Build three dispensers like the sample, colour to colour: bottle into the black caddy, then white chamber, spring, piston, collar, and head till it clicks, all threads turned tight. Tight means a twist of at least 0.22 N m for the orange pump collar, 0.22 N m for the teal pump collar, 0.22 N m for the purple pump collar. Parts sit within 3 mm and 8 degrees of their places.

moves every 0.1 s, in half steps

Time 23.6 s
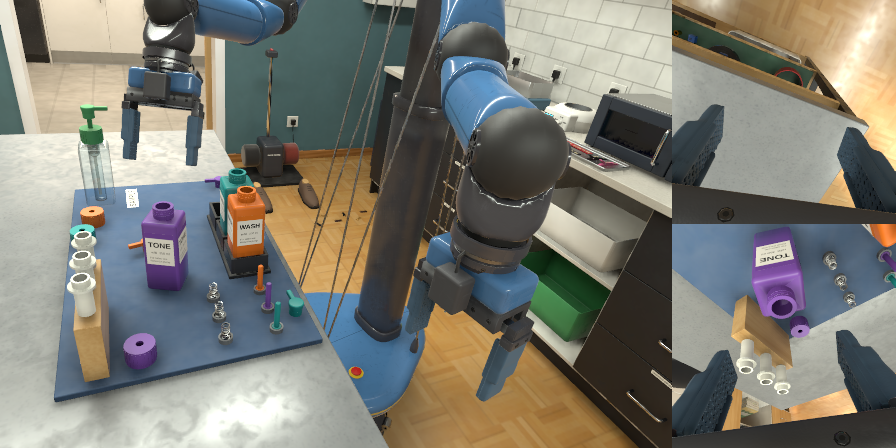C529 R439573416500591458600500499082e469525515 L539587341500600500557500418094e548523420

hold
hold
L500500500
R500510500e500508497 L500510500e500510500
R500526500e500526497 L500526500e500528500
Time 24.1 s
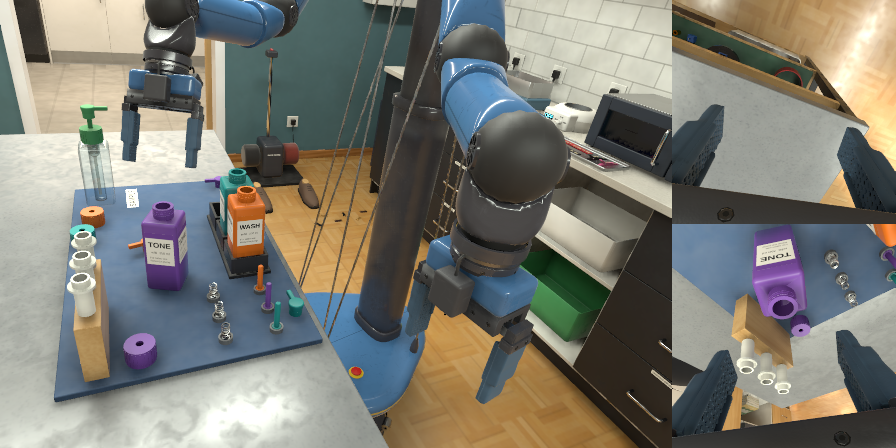C529 R439575416500591458600500499082e469526515 L539588341500600500557500418094e548523420

R500540500e500540500 L500542500e500542500
R500546500e500544500 L500546500e500544500
R500544500e500542500 L500542500e500542500
R501532501e500536500 L500532500e500538500
R501514501e500520500 Le500522500
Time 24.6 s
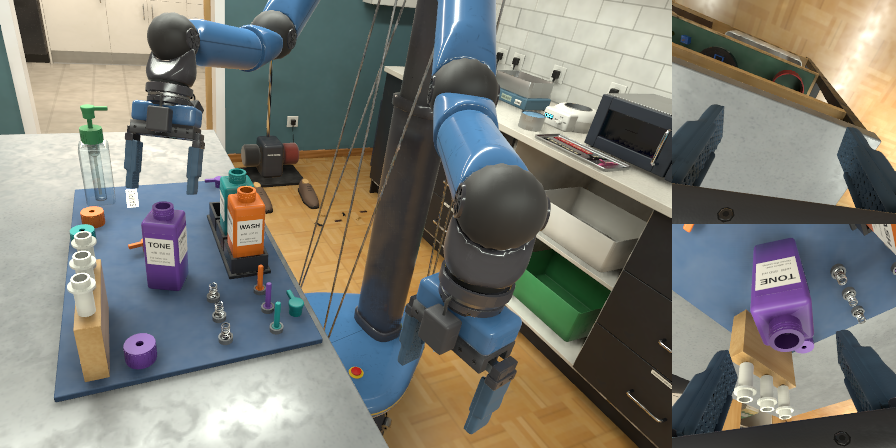C529 R439585416500591458600500499082e469537515 L539599341500600500557500418094e548534420

L500500503
hold
hold
hold
R501512499500508500500
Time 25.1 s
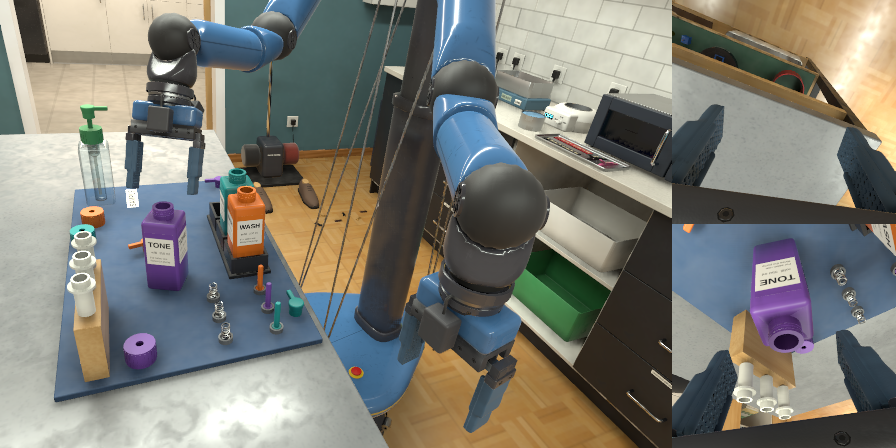C529 R439585416499591458600500498082e469538515 L539599341500600500557500418094e548535420

R504526499501516499500
R504542496501514499500
R502550490500508500500
R500544492
R500532494500500500468
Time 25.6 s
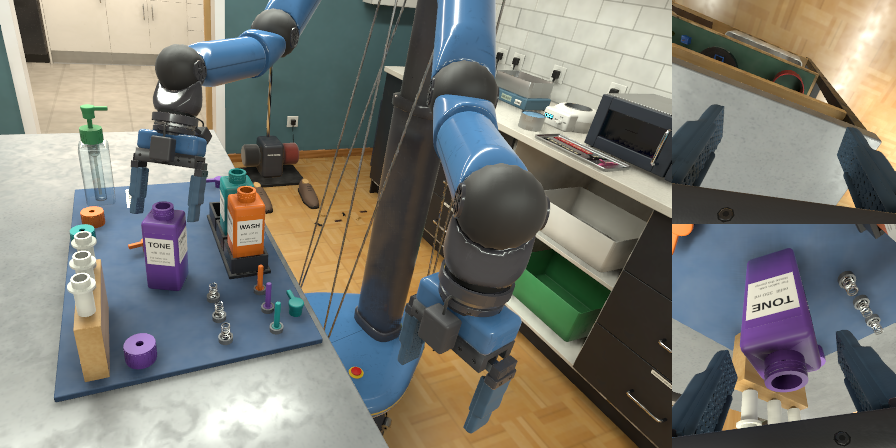C529 R440597414496591459599499490082e470536514 L539599341500600500557500418094e548535420

R500518497
R500510500
hold
hold
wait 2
R500500500500500500493
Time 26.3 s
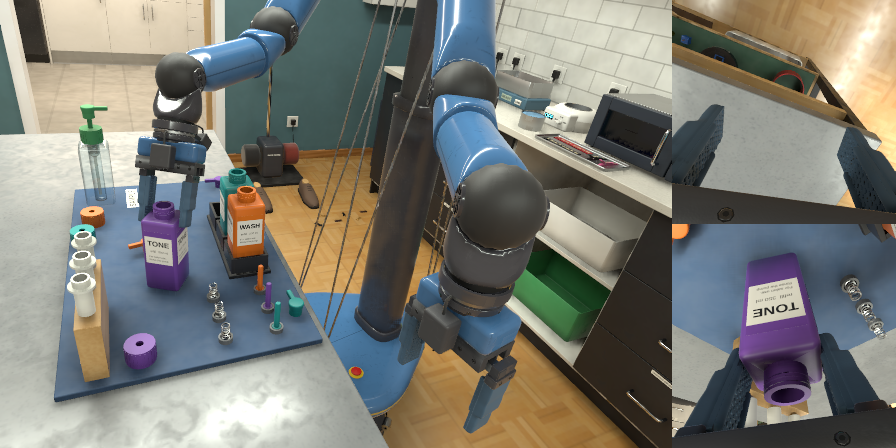C529 R440599414496591458599499490055e470535513 L539599341500600500557500418094e548535420

R500500500500500500504
hold
hold
R500478503501498504500
R500454508503494506500
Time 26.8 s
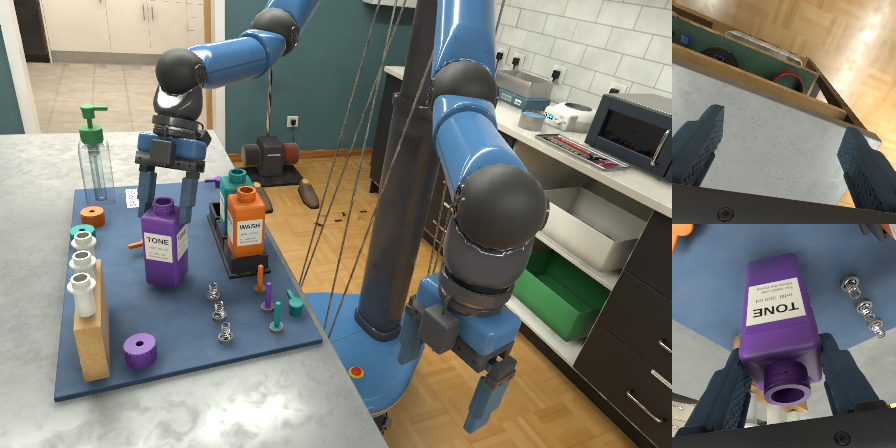C529 R440596415495591459600501491055e470536513 L539599341500600500557500418094e548535420

R501438535508488509500
R501432565514482512500
R504440593515478513500
R503452610514478514500
R506462619514476512500
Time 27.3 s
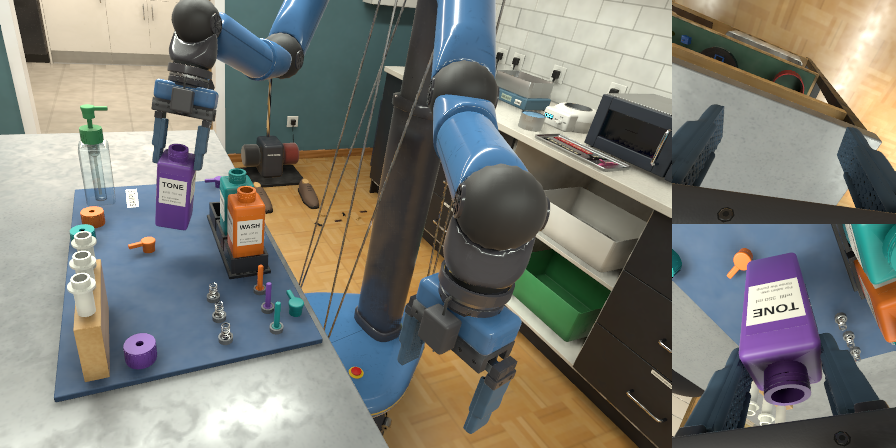C529 R440580436491594468599513510055e473549524 L539599341500600500557500418094e548535420

R510466620511476509500
R526476617506476500500
R543492611502474493500
R556516587495474483500
R561538561486476474500
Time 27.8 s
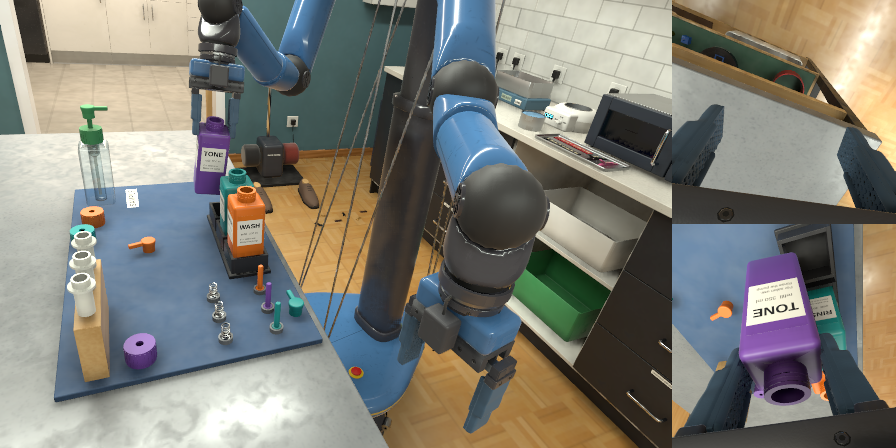C529 R451579464504594467594507532055e477563543 L539599341500600500557500418094e548535420

R543550533488482476500
R520552512492488483500
R506542500495494491500
R501530499
R503514500500500500500
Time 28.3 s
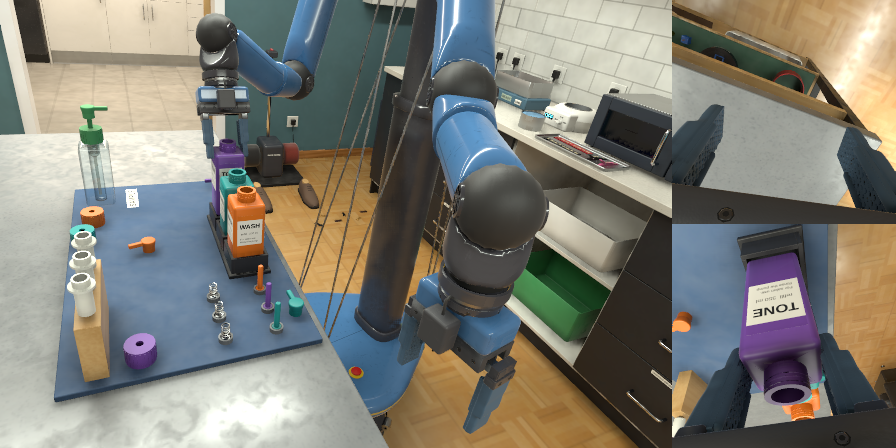C529 R455590467517591462592500539055e480568553 L539599341500600500557500418094e548535420

hold
hold
hold
hold
R499506501
R500514500
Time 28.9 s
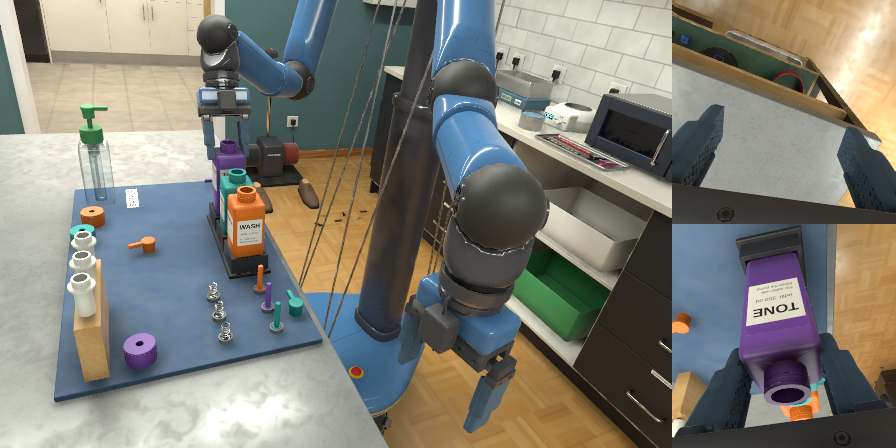C529 R455590467517591462592500539055e480568554 L539599341500600500557500418094e548535420

R500522500
R500526500
R500522500
R500514500500500500513
hold
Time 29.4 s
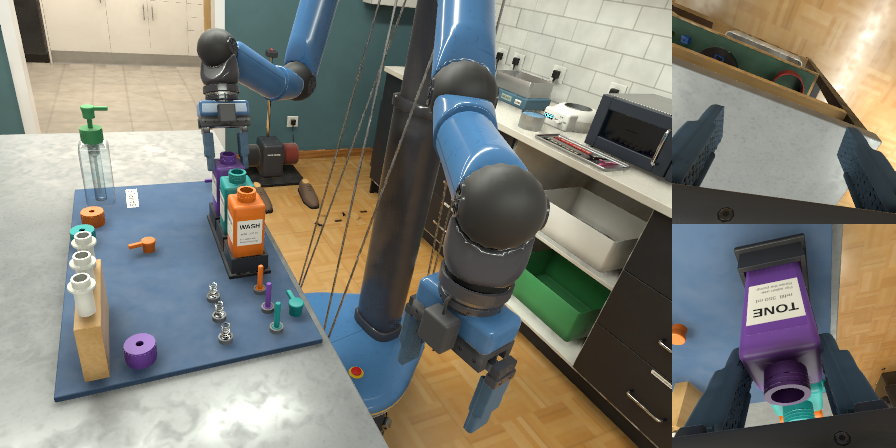C529 R455596467517591462592500539055e481569555 L539599341500600500557500418094e548535420

R500502500
hold
hold
hold
hold
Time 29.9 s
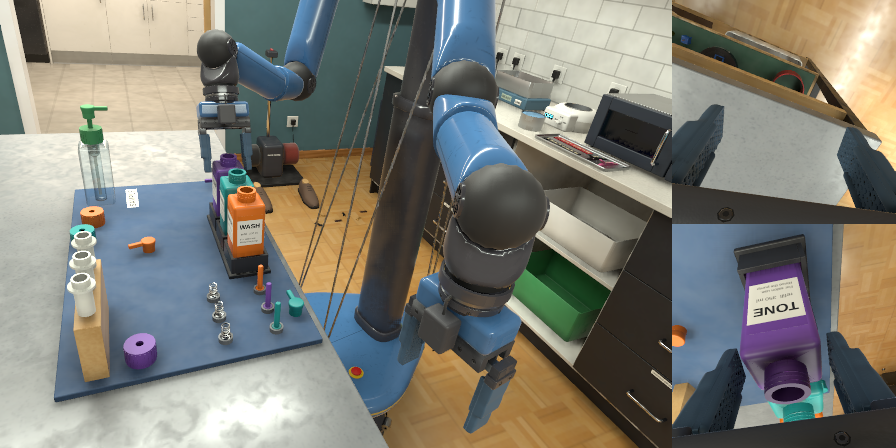C529 R455597467517591462592499539068e481569555 L539599341500600500557500418094e548535420

R500476503500502500500 L474496505499496501460
R498452504501508499500 L445490512496490504460
R483442514509526495500 L412486521493484507460
R464444529514548492500 L389482529490480507460
R437460541514568495500 L378480531489478508472
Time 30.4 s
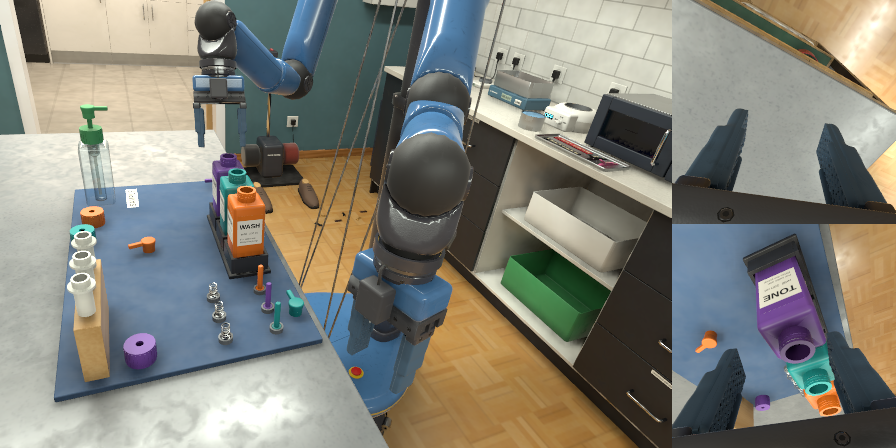C529 R450584471510593465599494513068e479568553 L518596346496600493567498426051e541541426

R414482549514578500500 L375480531490478510500
R408498552514582503500 L375480531490480510500
R413508548514578503500 L378480531489480508500
R430510537513564505500 L379480530487478510500
R451508527510544504500 L379480530488478511500
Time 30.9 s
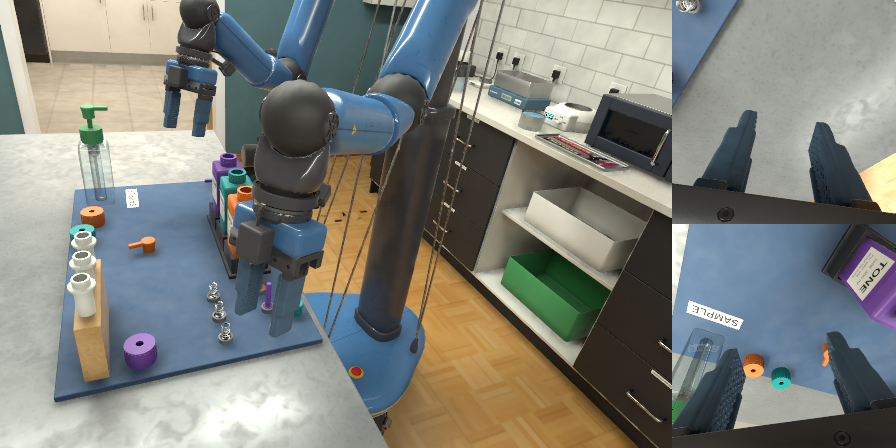C529 R428584483488597477585499447068e475567553 L484590354490598481581497442044e528546435

R476504515506522503500 L378478531487478512500
R493502504501508501500 L378476531486478511500
R500500500 L378478531486478511500
L378480531486480511500
L379484530484480510500
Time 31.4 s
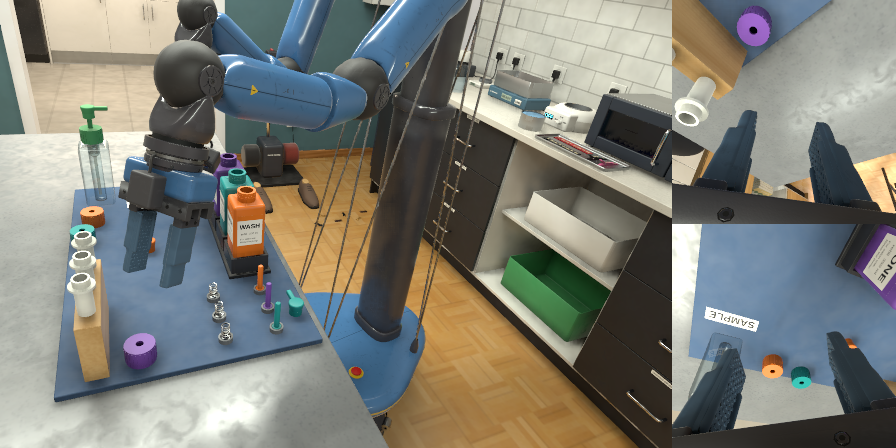C529 R426585484485597480581500442068e475567553 L450585363486593465592499460044e513543442

L383490529483478508500
L406494524486482508500
L435496516490488507500
L467498506494494503500
hold
